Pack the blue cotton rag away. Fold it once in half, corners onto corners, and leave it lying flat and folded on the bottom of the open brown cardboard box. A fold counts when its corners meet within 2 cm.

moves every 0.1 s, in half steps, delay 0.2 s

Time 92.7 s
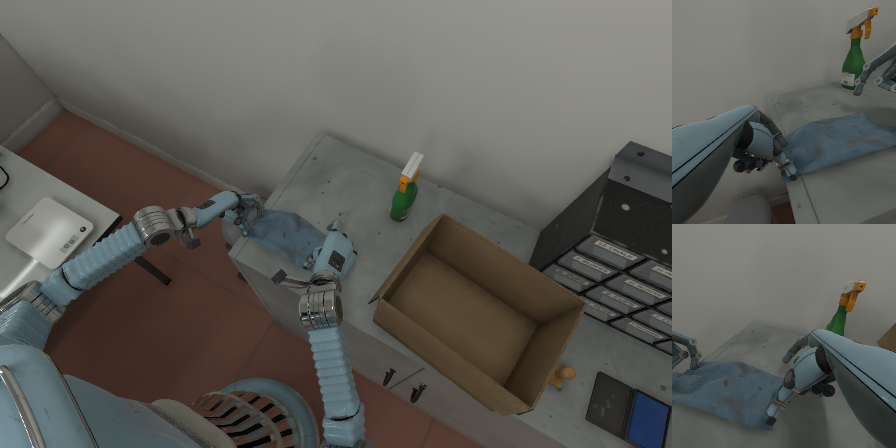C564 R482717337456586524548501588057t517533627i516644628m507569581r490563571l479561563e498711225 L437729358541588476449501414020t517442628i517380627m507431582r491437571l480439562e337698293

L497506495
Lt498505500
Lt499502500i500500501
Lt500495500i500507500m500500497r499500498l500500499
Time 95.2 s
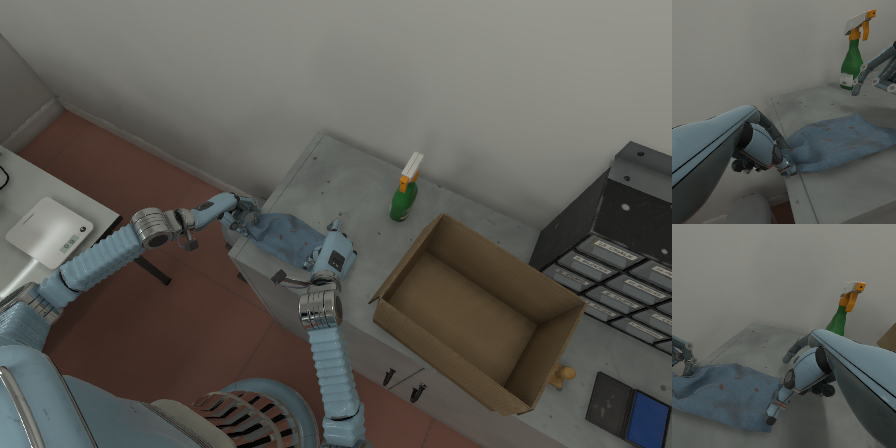C564 R482717337456586524548501588057t517533627i516644628m507569581r490563571l479561563e498711225 L436728357541588476449501414007t517434629i516391630m507431576r491437569l479439560e336698292

Lt500516496i502476492
L501502502t500511496i502486494l500500501
L501500502t499507497i500502501
L503498501t499502499i499510505
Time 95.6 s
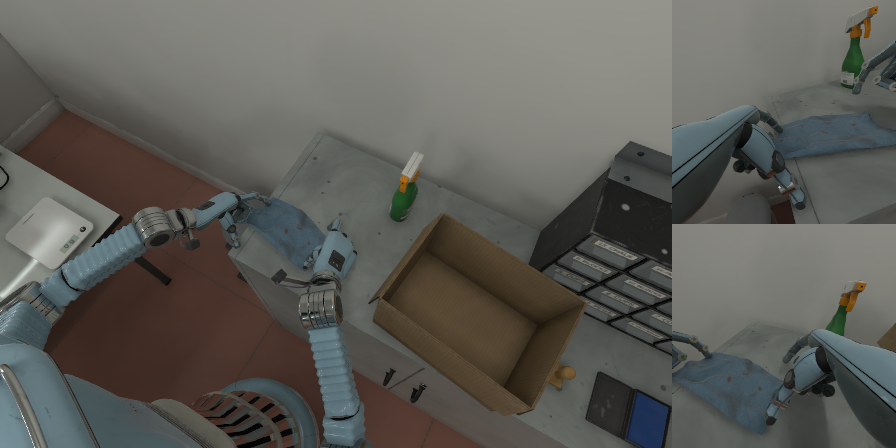C564 R482717337456586524548501588057t517533627i516644628m507569581r490563571l479561563e498711225 L436729357540588476449500414077t516476627i517335623m507431581r491437572l480440562e337698292

L503498501t500498501i499511505
L501498502
L501500502i499504501
L502500504
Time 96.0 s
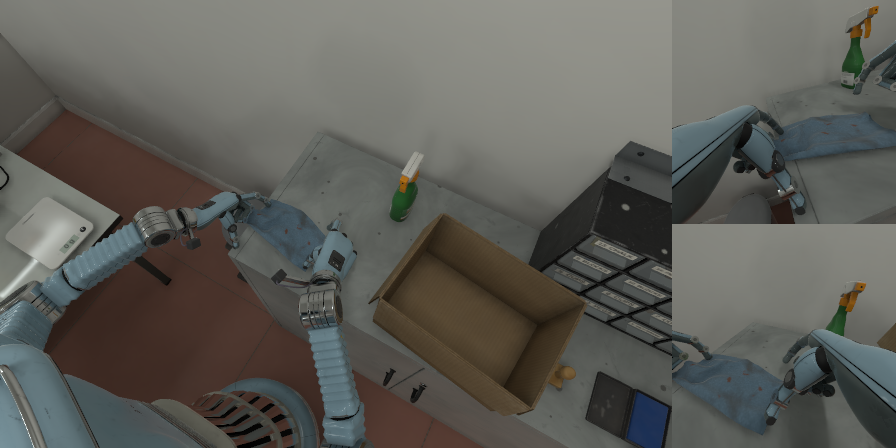C564 R482717337456586524548501588057t517533627i516644628m507569581r490563571l479561563e498711225 L437729358540588476449500414075t516478626i517343627m507431581r491437572l479440563e337698293

Li499503501
L501502502
L501502502
L501502502
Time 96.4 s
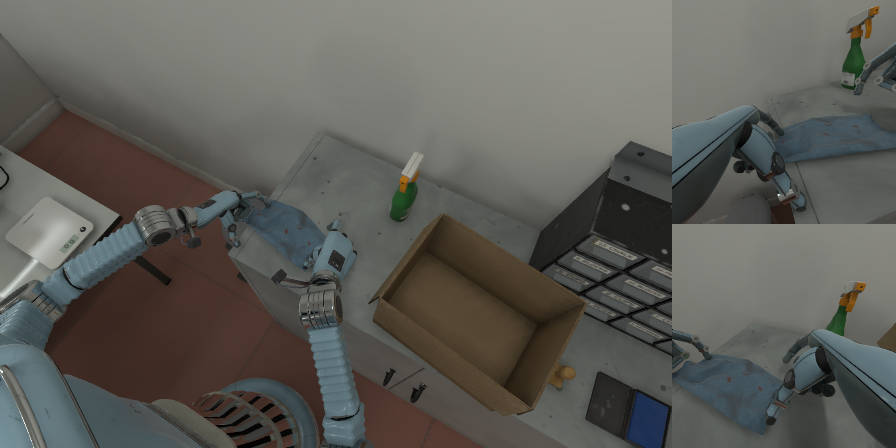C564 R482717337456586524548501588057t517533627i516644628m507569581r490563571l479561563e498711225 L437729358541588476448500414073t516477626i516345627m507431581r491437572l479440563e337698293

L501502502
L501502502
L501502502i500500501
L503502501
